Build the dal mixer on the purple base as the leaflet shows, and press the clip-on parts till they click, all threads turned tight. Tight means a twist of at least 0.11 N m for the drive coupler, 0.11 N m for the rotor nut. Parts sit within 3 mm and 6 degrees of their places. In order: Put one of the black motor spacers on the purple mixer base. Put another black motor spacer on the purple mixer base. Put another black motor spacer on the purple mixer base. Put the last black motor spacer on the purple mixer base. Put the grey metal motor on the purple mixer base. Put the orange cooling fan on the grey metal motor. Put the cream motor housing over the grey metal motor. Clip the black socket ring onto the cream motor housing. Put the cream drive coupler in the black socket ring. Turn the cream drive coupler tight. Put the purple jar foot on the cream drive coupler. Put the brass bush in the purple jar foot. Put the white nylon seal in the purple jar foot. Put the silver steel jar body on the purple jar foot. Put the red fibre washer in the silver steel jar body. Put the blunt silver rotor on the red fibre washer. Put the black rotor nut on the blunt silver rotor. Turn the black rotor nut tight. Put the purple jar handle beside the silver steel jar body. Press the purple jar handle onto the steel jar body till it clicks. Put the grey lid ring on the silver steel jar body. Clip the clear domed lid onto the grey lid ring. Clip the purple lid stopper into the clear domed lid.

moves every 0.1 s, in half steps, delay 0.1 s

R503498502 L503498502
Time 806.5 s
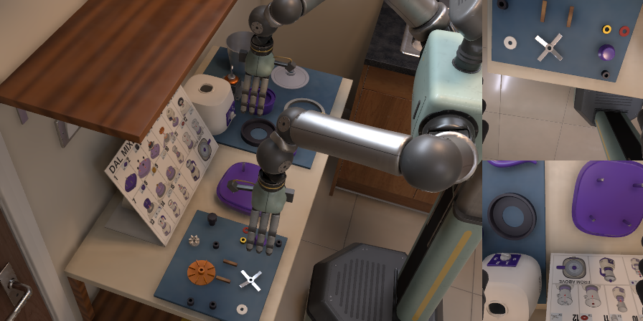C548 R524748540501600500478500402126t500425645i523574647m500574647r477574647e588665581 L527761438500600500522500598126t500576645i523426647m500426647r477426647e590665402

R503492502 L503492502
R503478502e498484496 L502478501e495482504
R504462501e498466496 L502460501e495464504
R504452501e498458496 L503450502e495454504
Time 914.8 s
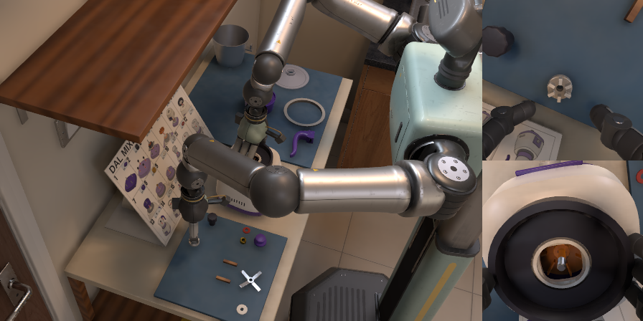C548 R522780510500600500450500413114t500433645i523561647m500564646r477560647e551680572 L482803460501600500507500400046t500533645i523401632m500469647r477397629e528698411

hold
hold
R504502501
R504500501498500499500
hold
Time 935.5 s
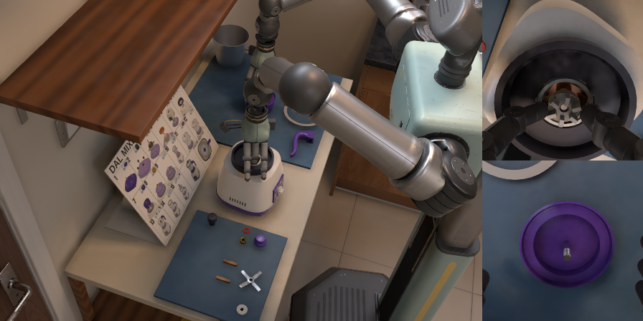C548 R531795608500600499450499413126t500426645i523573647m500573647r477573647e598694623 L521779510500600500471500596033t500527645i523409639m500476646r477414641e538667446

L501496498500390500500t500501500i500494495m500497500r500487491
L503498500500388500500m500501500r500490492
L503498500500390500500i500496497r500494495
L503498500500390500500i500489491r500496496e488528496
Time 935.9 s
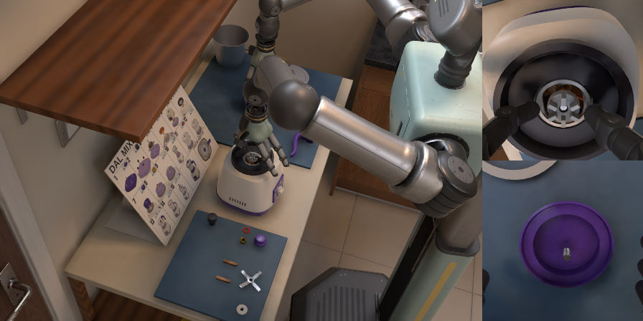C548 R531795608500600499450499413126t500426645i523573647m500573647r477573647e598694623 L521779510500600500410500543037t500528645i523407637m500473647r477400631e534675443

L501498498500388500500i500490491r500497498
L501498498500388500500i500494494
L503498500500390500500i500497497
L501498498500388500500i500498498e496516502
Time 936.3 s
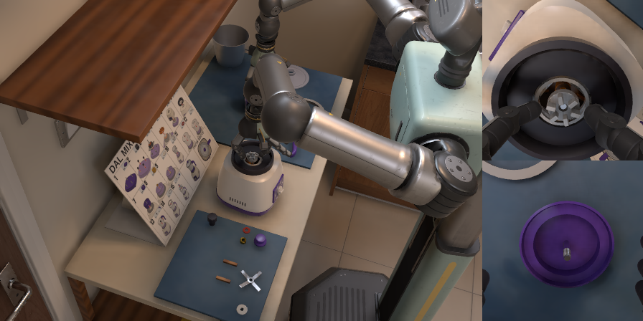C548 R531795608500600499450499413126t500426645i523573647m500573647r477573647e598694623 L521779510500600500408500462036t500528645i523401632m500474647r477397629e531681441

L501498498500388500500e499506504
L501498498501390498500e501500506
L503498500501388498500e499504504
L502498497500388500500i500497498e501500506
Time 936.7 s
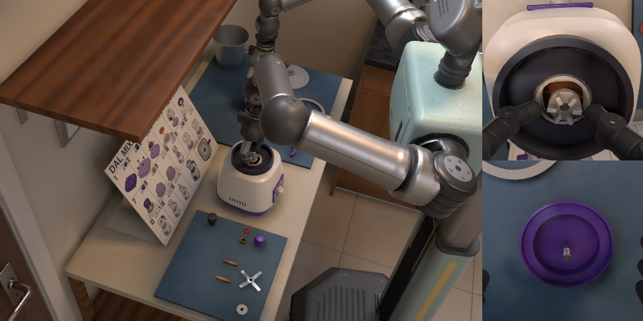C548 R531795608500600499450499413126t500426645i523573647m500573647r477573647e598694623 L520779510500600500457500410036t500528645i523401633m500474647r477397629e531681441

L502500497500388500500e501502506
L500498497500388500500i500496496e500502503
L501498498501390498500e499504502
L502498497501396498500
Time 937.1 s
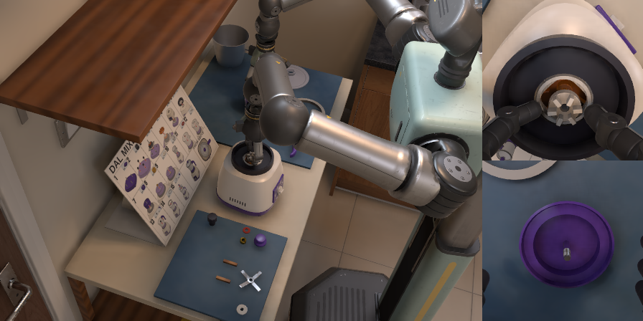C548 R531795608500600499450499413126t500426645i523573647m500573647r477573647e598694623 L520779510500600500547500412036t500528645i523398630m500474647r477397629e531681441

L502498497500434500500
L501498496500474500500
hold
hold
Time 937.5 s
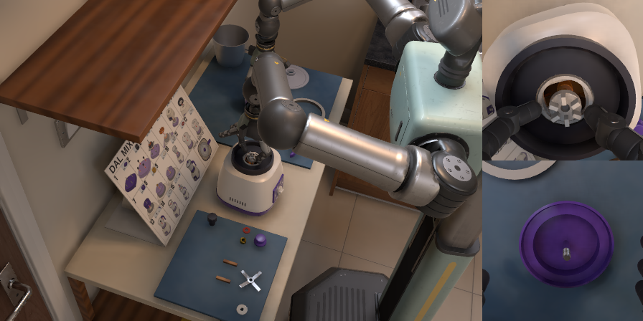C548 R531795608500600499450499413126t500426645i523573647m500573647r477573647e598694623 L520779510500600500572500430036t500528645i523397629m500474647r477397629e531684441

L504500498500502500500t500498500m500502500
Lt500495500m500505500
L502498497500504500500t500491500m500508500
L502498497500510500500t500495500m500505500
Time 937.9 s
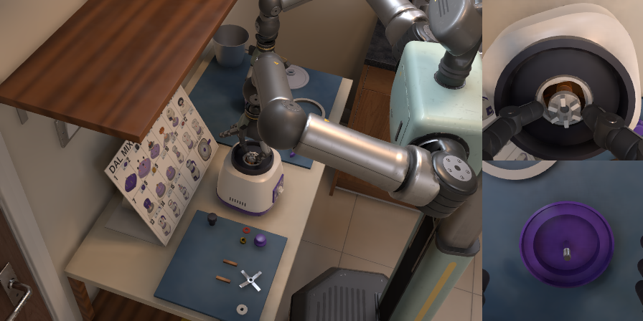C548 R531795608500600499450499413126t500426645i523573647m500573647r477573647e598694623 L520779510501600500570500429028t500524645i523397629m500478647r477397629e531684441

L502498497499544502500t500501500m500505500
L501498498500582503500t500497499i500501501m500504499e509476511
L503500500502600501500t500491497i500504503m500512496r500503502
L504500498500604500500t500486495i500506505m500517493r500506505
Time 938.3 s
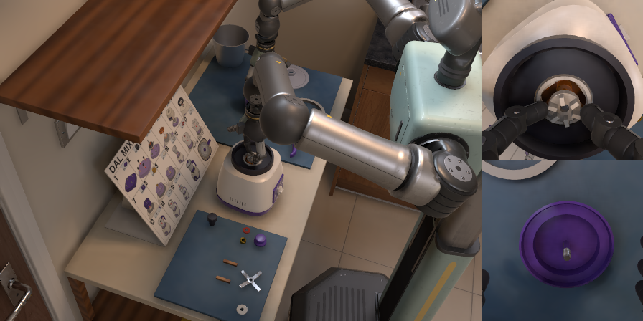C548 R531795608500600499450499413126t500426645i523573647m500573647r477573647e598694623 L520779510500600500536500407026t500524645i523398629m500481647r477397629e532681442

L502498497500606500500t500485495i500506505m500518493r500506505e514472515
L502498497500608500500t500487496i500506505r500506505
L504498498500608500500i500506505r500506505
L504500498500608500500i500507505r500507505e517470517
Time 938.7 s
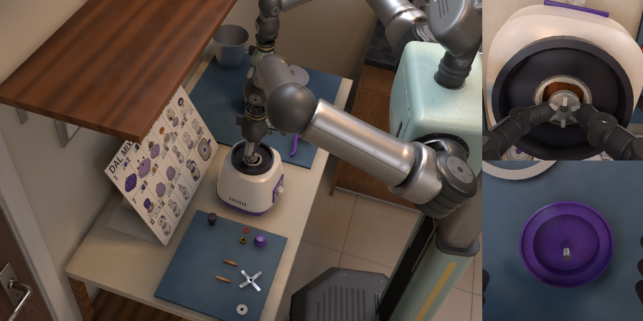C548 R531795608500600499450499413126t500426645i523573647m500573647r477573647e598694623 L521779510500600500449500414018t500520644i523405636m500484645r477405636e535674444

L502500497500608500500i500507504r500507505
L502500497500608503500i500507504
L502500497500608503500i500507504r500504503
L502500497500608500500i500507504e521474522
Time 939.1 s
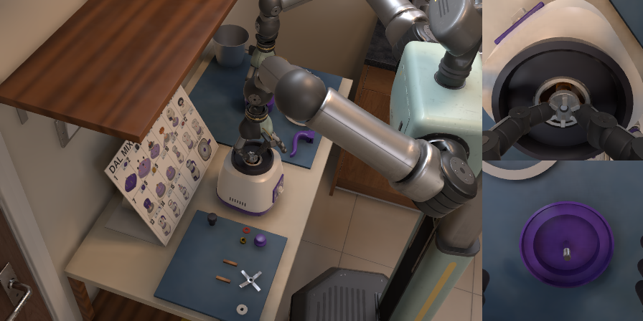C548 R531795608500600499450499413126t500426645i523573647m500573647r477573647e598694623 L521779510500600500403500477018t500520644i523414641m500484645r477412640e539667447

L502500497500606500500i500507504r500501500
L502500497500606500500i500506503r500499499e513486516
L502500497499606502500
L502500497502608501500e501500506
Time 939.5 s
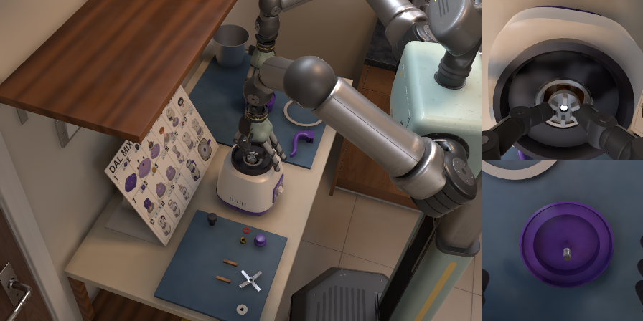C548 R531795608500600499450499413126t500426645i523573647m500573647r477573647e598694623 L521779510500600500415501553018t500520644i523421645m500484645r477416643e543662450

L502500497502608501500e492510497
L502500497502608501500e497506500
L502500497502608501500e499504504
L502500497500600500500e498506503
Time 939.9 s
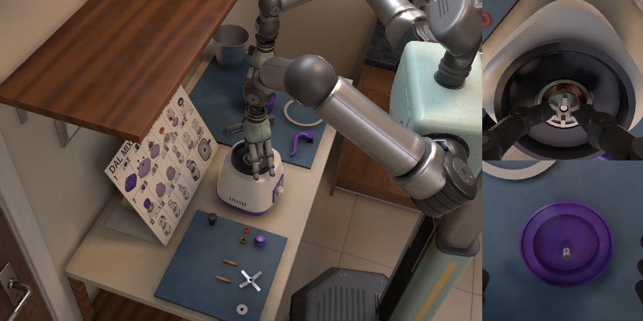C548 R531795608500600499450499413126t500426645i523573647m500573647r477573647e598694623 L520779510500600500480500598018t500520644i523422645m500484645r477416643e542662450

L502500497500562500500
L504500498502522501500
L504500498502504501500
hold
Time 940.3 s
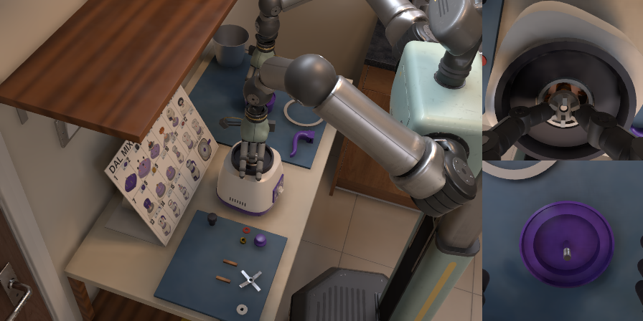C548 R531795608500600499450499413126t500426645i523573647m500573647r477573647e598694623 L520779510500600500508500600018t500520644i523422645m500484645r477416643e542662450

hold
L504500498500498500500t500491497m500511496r500496498
L504500498500496500500t500497499m500504499r500499499
Lt500501500m500499500r500501500
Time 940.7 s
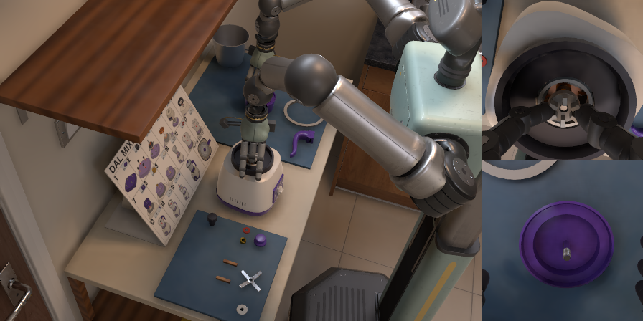C548 R531795608500600499450499413126t500426645i523573647m500573647r477573647e598694623 L520779510500600499508501600018t500520644i523422645m500484645r477414642e542662450

L502500497503496500500r500501501
Lt500501500m500499500
L502500497500490500500t500501500m500499500
L504500498500454500500t500503500i500496498m500496501r500497499
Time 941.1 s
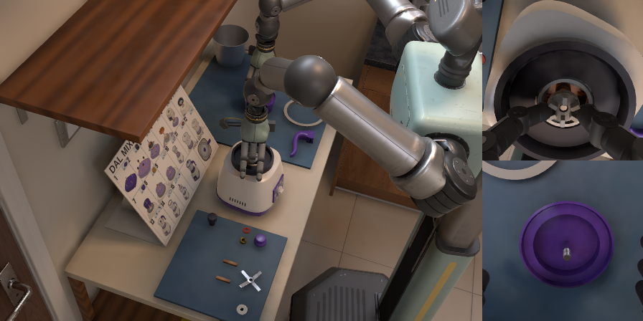C548 R531795608500600499450499413126t500426645i523573647m500573647r477573647e598694623 L520779510500600500504500600021t500522645i523422645m500483645r477415643e542663449

L504500498500416500500t500507500i500489494m500491501r500492495
L502498497500396500500t500508500i500486492m500490501r500488492
L501498498500392500500t500505500i500486492m500492501r500492494
L501498498500388500500t500501500i500488492m500497500r500490492
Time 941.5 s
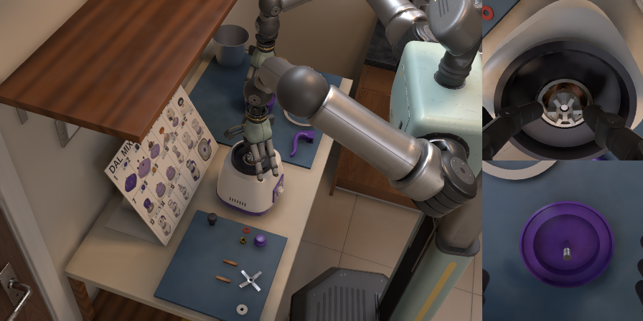C548 R531795608500600499450499413126t500426645i523573647m500573647r477573647e598694623 L521779510500600500446500584036t500528645i523410639m500474646r477407637e539667447

L503498500500388500500i500490493m500501500
L503498500500390500500r500494495e486528495
L503498500500388500500i500496496m500501500r500497497
L501498498500388500500r500498498
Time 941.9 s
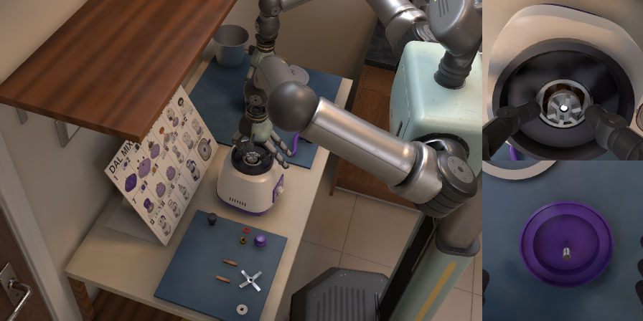C548 R531795608500600499450499413126t500426645i523573647m500573647r477573647e598694623 L521779510500600500401500517037t500528645i523400631m500474646r477399631e535674444

L501498498500388500500
L501498498500388500500e490530497
L501498498500388500500e494520501
L501498498500390500500e499506504
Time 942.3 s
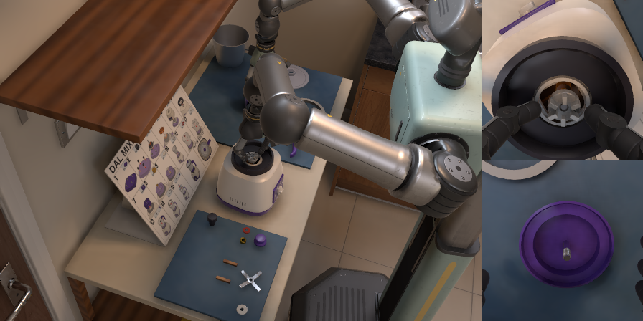C548 R531795608500600499450499413126t500426645i523573647m500573647r477573647e598694623 L521779510500600500429500429036t500528645i523398629m500474646r477398629e532681442

L501498498500390500500e499504504
L501498498500386500500e500502503
L501500498501390498500e499506502
L502498497500388500500e500500503
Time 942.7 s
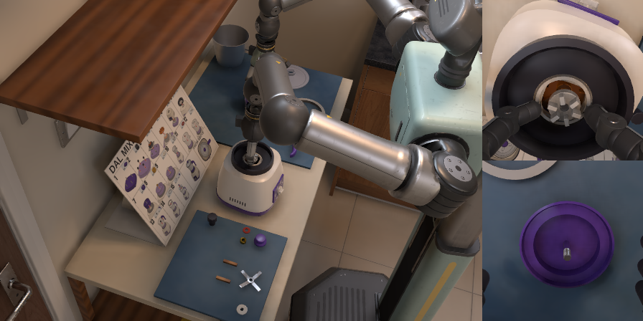C548 R532795608500600499450499413126t500426645i523573647m500573647r477573647e598694623 L520779510500600500504500400036t500528645i523398629m500474646r477398629e531682442

L502498497500388500500e499504502
L502498497500388500500e500500503
L501498498500396500500
L501498498502434501500
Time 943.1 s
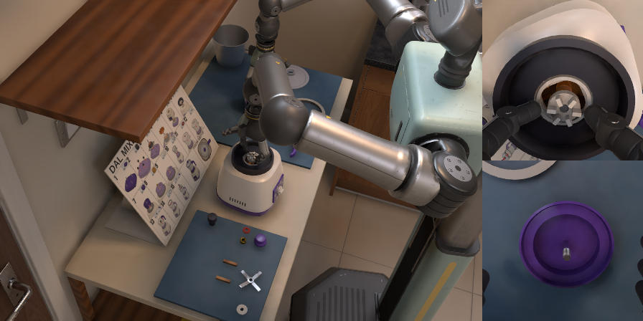C548 R531795608500600499450499413126t500426645i523573647m500573647r477573647e598694623 L520779510500600500570500428036t500528645i523398629m500474646r477398629e531682442

L502500497502476501500
hold
hold
L502498497500502500500t500499500m500501500
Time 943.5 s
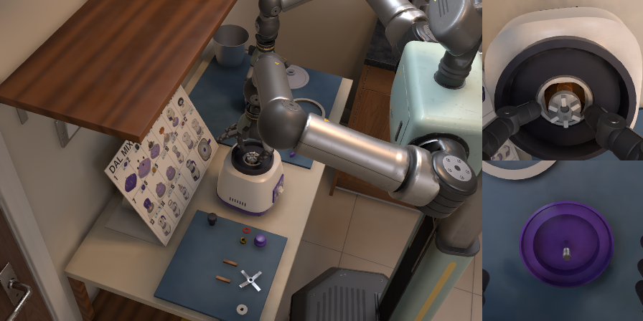C548 R531795608500600499450499413126t500426645i523573647m500573647r477573647e598694623 L520779510500600500583500444036t500528645i523398629m500474646r477398629e531683441

L502498497500504500500t500495500m500505500
Lt500492500m500508500
L502500497500510500500t500492500e504492508
L502500497500544500500t500496499i500501501m500505498r500501501
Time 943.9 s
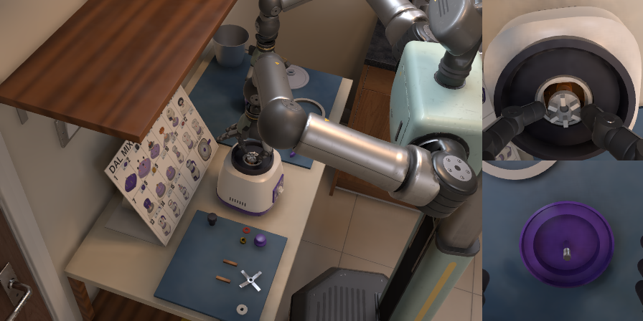C548 R531795608500600499450499413126t500426645i523573647m500573647r477573647e598694623 L520779510500600500581500442027t500524645i523398629m500479646r477398629e531683441

L501498498500580500500t500493497i500504504m500510496r500505505
L501498498500602500500t500489496i500506505m500517493r500506505
L501498498500606500500t500489496i500506505r500506505e512472514
L504498498500606500500t500488496i500506505m500514495r500506505
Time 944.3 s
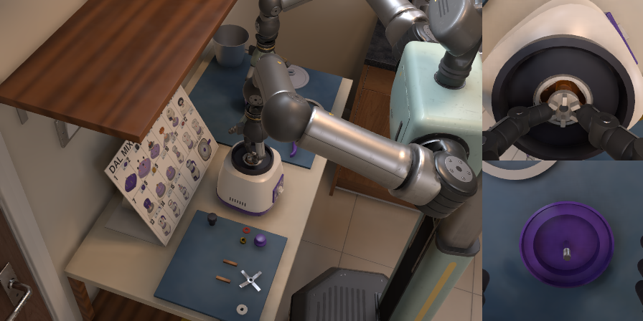C548 R531795608500600499450499413126t500426645i523573647m500573647r477573647e598694623 L520779510500600500525500403018t500521644i523403634m500484644r477403634e533678443

L504498498500608500500i500506505r500506505
L504498498500608500500i500507505r500507505e516470516
L502498497502606501500m500514495r500505503
L502500497502608501500
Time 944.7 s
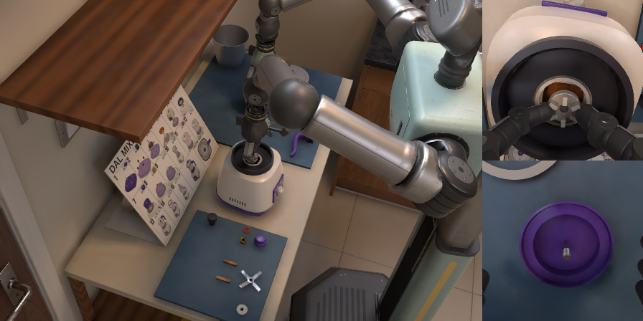C548 R531795608500600499450499413126t500426645i523573647m500573647r477573647e598694623 L521779510500600500455500410018t500520644i523409639m500484645r477410639e535673445

L502500497500606500500t500488496i500504503r500503502e519474518
L502500497499608502500i500505503m500515495r500505503
L503500495499608502500i500504502
L503500495500608500500i500501500r500503501e521476522
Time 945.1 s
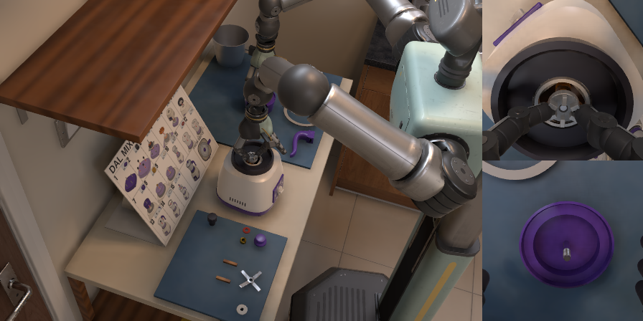C548 R531795608500600499450499413126t500426645i523573647m500573647r477573647e598694623 L521779510500600500402500479018t500520644i523415642m500484645r477415642e540665448

L502500497500606500500i500501500r500502501e511488515
L502500497502606501500i500503502r500503501e501502506
L502500497502608501500i500505502r500504502e500502503
L502500497502608501500e499504504
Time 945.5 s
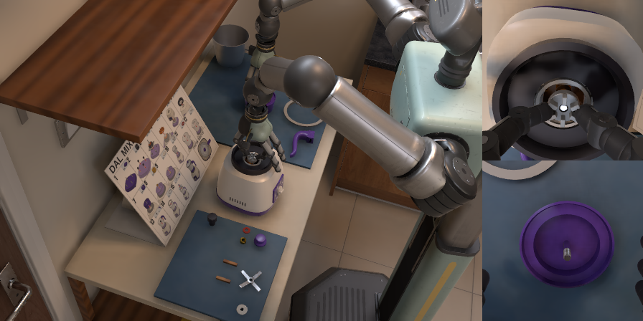C548 R531795608500600499450499413126t500426645i523573647m500573647r477573647e598694623 L521779510501600500412500548018t500520644i523416643m500484645r477418643e542663449

L502500497499606502500i500502501r500503501e500502507
L502500497500608500500i500503501e501502506
L502500497502600501500e496508499
L502500497502560501500
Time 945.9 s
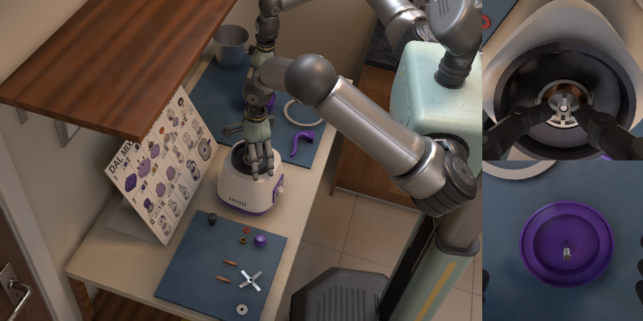C548 R531795608500600499450499413126t500426645i523573647m500573647r477573647e598694623 L521779510500600500481501598018t500520644i523422645m500484645r477422645e542663450

L502500497502522501500
hold
hold
L502500497500498500500t500491497m500511496
Lt500497499m500504499
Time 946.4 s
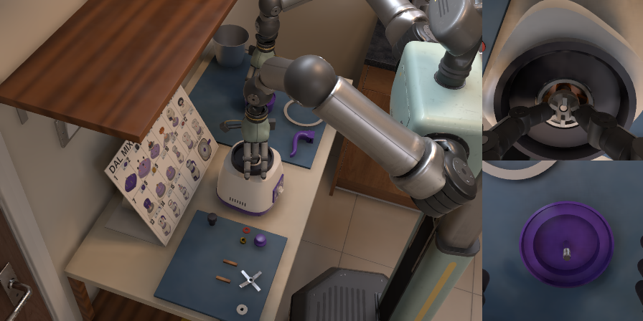C548 R531795608500600499450499413126t500426645i523573647m500573647r477573647e598694623 L520779510500600500491500600018t500520644i523423645m500484645r477422645e542663450

L502500497500496500500t500501500m500499500
hold
L502500497503496500500t500501500m500499500
L502500497503490500500m500499500
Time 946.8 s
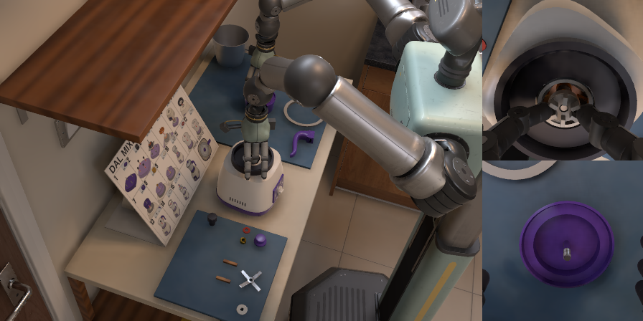C548 R531795608500600499450499413126t500426645i523573647m500573647r477573647e598694623 L521779510500600499489501599021t500521644i523423645m500483645r477422645e542663450

L502500497500454500500t500503500m500497500
L503500500500416500500t500506500i500492496m500492501r500492496
L503498500500398500500t500507500i500486492m500490501r500484491
L501498498500392500500t500507500i500486492m500491501r500484490
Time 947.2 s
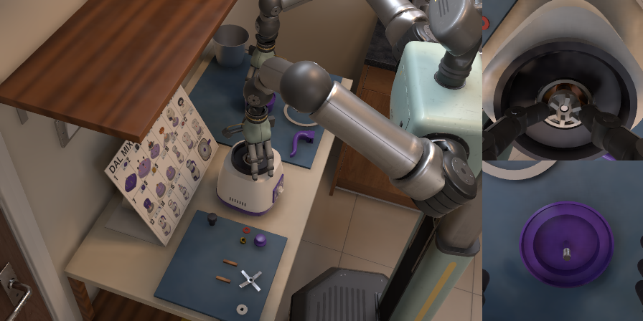C548 R531795608500600499450499413126t500426645i523573647m500573647r477573647e598694623 L521779510500600500456500590027t500524645i523421644m500480646r477420644e539666447

L501498498500388500500t500502500i500487492m500496500r500485490
L503498500500388500500t500499500i500490494m500500501r500490493
L503498500500388500500i500492494m500502500r500493495
L503498500500390500500i500494495e488528496
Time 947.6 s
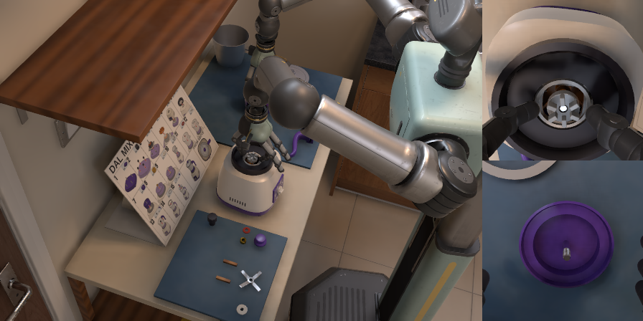C548 R531795608500600499450499413126t500426645i523573647m500573647r477573647e598694623 L521779510500600500402500520038t500529645i523402633m500473647r477400631e534675443

L501498498500388500500m500501500
L501498498500390500500r500498498
L501498498500388500500
L501498498500390500500i500496496e496514502
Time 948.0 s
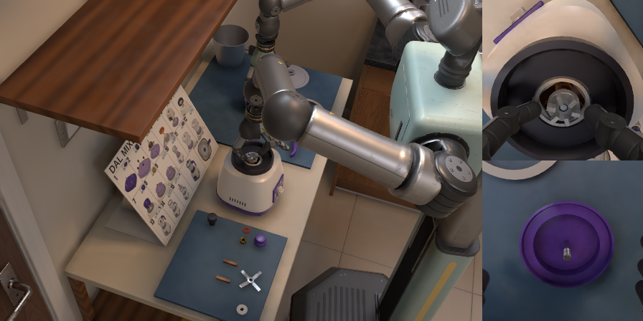C548 R531795608500600499450499413126t500426645i523573647m500573647r477573647e598694623 L521779510500600500420500440036t500528645i523401633m500474647r477399631e531682441

L501498498500388500500e500506507
L501498498500388500500e501500506
L502498497501390498500e500500503
L502498497501390498500e500500503
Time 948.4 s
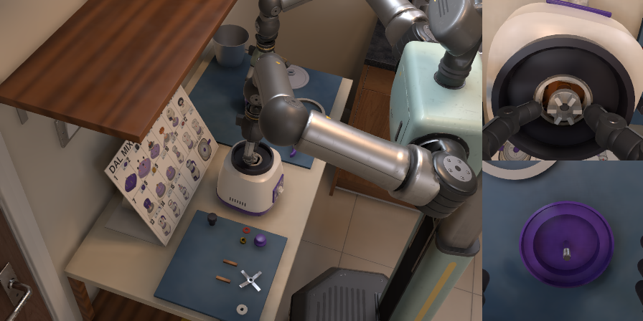C548 R531795608500600499450499413126t500426645i523573647m500573647r477573647e598694623 L520779510500600500481500402036t500528645i523401633m500474647r477399631e531682442

L502498497500388500500e499506504
L501498498500388500500e501502506
L501500498500388500500e500502503
L501498496500396500500
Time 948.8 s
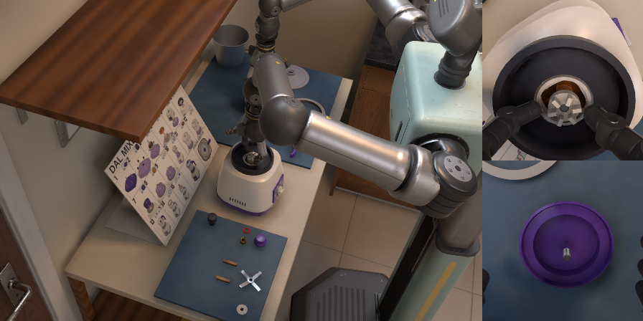C548 R531795608500600499450499413126t500426645i523573647m500573647r477573647e598694623 L520779510500600500560500420036t500528645i523401633m500474647r477399631e531682442

L502498497500436500500
L502498497500476500500
hold
hold
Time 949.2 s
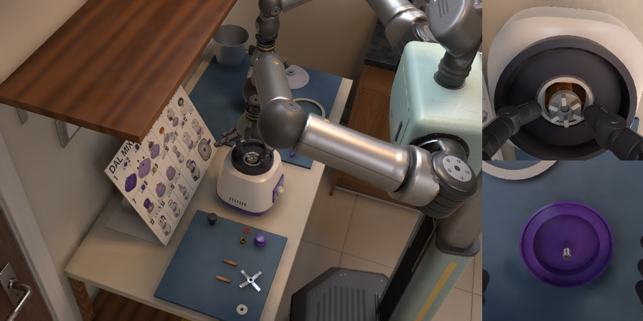C548 R531795608500600499450499413126t500426645i523573647m500573647r477573647e598694623 L520779510500600500591500459036t500528645i523401633m500474647r477399631e531684441

L502500497500502500500t500499500m500502500r500498498
L502500497500504500500t500495500m500505500
Lt500492500m500508500
L502498497502510501500t500490500m500505500r500498498
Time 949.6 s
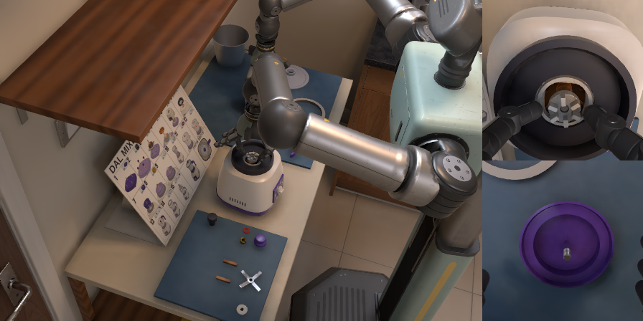C548 R531795608500600499450499413126t500426645i523573647m500573647r477573647e598694623 L520779510500600499591499458033t500526645i523401633m500476647r477399631e531684441

L502498497502544501500t500501500m500505500e505484503
L501498498502582501500t500498500m500504499
L501498498500600500500t500494498i500498498m500512496r500500499
L501500498500604500500t500487496i500501501m500517493r500503502
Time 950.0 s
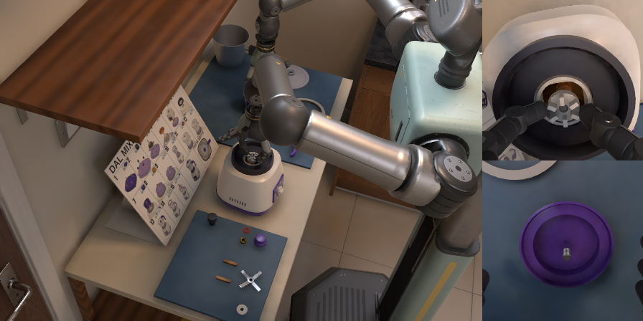C548 R531795608500600499450499413126t500426645i523573647m500573647r477573647e598694623 L520779510500600500565500424026t500524645i523402633m500480647r477400632e532680442

L502498497500606500500t500486495i500504503m500518492r500506505e514472515
L504498498500606500500t500486495i500505504m500516494r500505504
L504498498502606501500i500506504r500504503
L504500498502608501500i500506504e516470516
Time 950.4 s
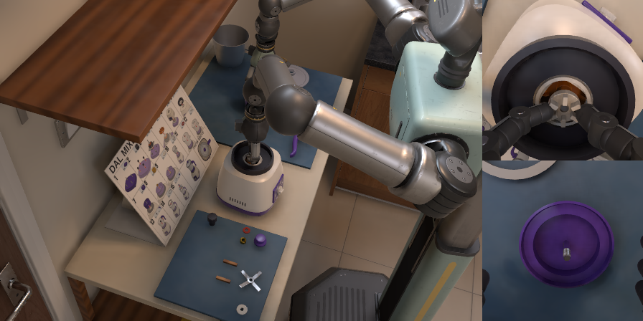C548 R531795608500600499450499413126t500426645i523573647m500573647r477573647e598694623 L521779510500600500492500400018t500521644i523406637m500485645r477407637e535674444

L502500497499608502500r500503502
L502500497499606502500i500505503
L502500497500608500500i500505503
L503500495500606500500i500505503r500501501e521474522
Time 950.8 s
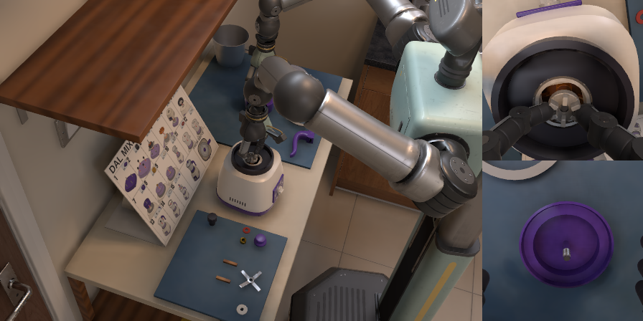C548 R532795608500600499450499413126t500426645i523573647m500573647r477573647e598694623 L521779510500600500423500436018t500520644i523413641m500485645r477411640e538668447

L503500495499608502500
L502500497500606503500e514484518
L502502497502608501500e507494510
L501502496502608501500e501502506
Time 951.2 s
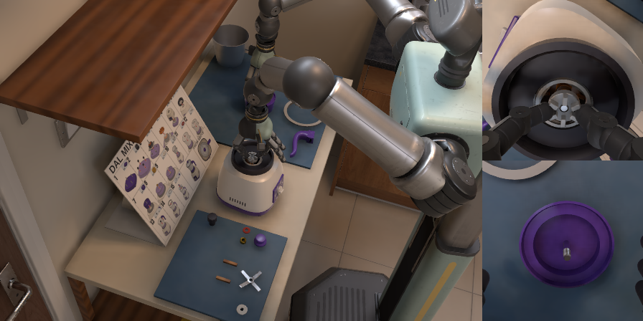C548 R531795608500600499450499413126t500426645i523573647m500573647r477573647e598694623 L521779510500600500401500512018t500520644i523416643m500485645r477412641e542663449

L501500496500606503500e498506503
L502502497499606502500e499504504
L502502497500606500500e498506503
L501500498502600501500e496506502
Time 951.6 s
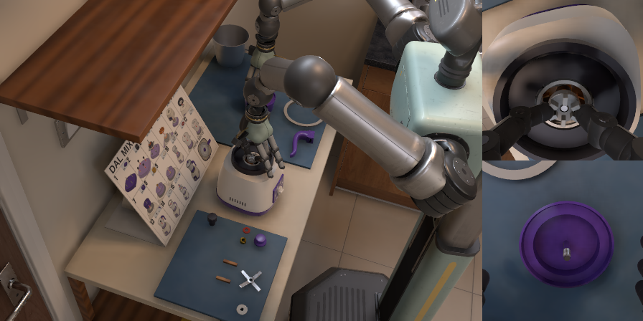C548 R531795608500600499450499413126t500426645i523573647m500573647r477573647e598694623 L521779510500600500439501579018t500520644i523416643m500485645r477413641e542663450

L502500497502564501500
L502502497
hold
hold
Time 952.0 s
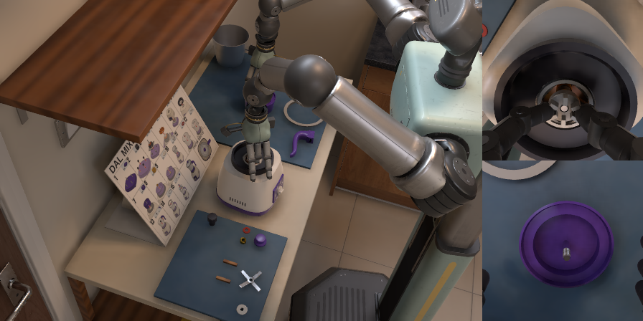C548 R531795608500600499450499413126t500426645i523573647m500573647r477573647e598694623 L521779510500600500473500596018t500520644i523416643m500485645r477413641e542663450

L502498497500500500500
hold
hold
hold
L502500497502498501500t500492497i500501500m500509497
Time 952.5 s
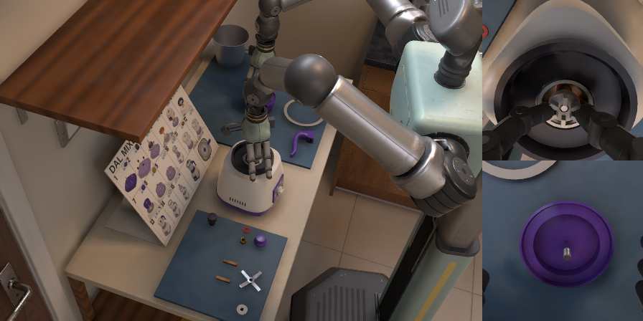C548 R531795608500600499450499413126t500426645i523573647m500573647r477573647e598694623 L521779510501600499474501596018t500520644i523416643m500485645r477413641e542663450

L502502497502496501500t500499500i500501500m500502500r500499500
Lt500501500i500499500m500499500
L501502498502498501500i500499500
L501502498502496501500t500500499m500498500
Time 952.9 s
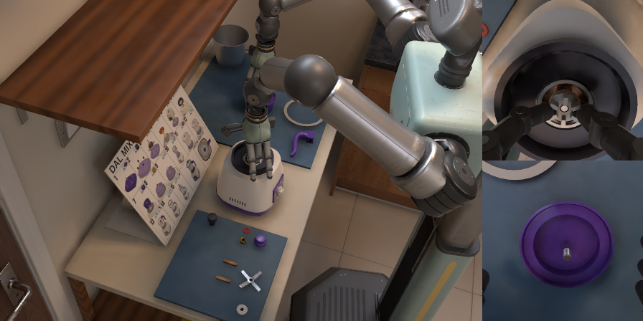C548 R531795608500600499450499413126t500426645i523573647m500573647r477573647e598694623 L521779510500600500472500596020t500522645i523416643m500484645r477413641e542663450

L502500497500490500500t500501499r500501501
L502500497501458498500t500504500m500495501r500500501
L503500500501422498500t500507500i500491494m500490501r500494496
L503498500500404500500t500507500i500487491m500489501r500490492
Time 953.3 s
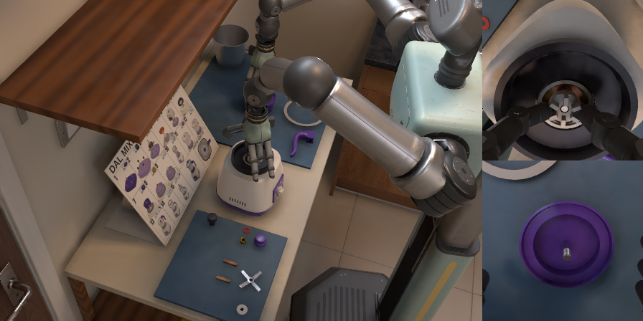C548 R531795608500600499450499413126t500426645i523573647m500573647r477573647e598694623 L521780510500600500451500587025t500524644i523416643m500481646r477412641e540666448

L501498498500398500500i500487491m500491501r500492494e484526491
L501498498500396500500t500501500i500490492m500498500
L503498500500394500500t500499500i500493494m500501500r500490491
L503498500500396500500i500495496
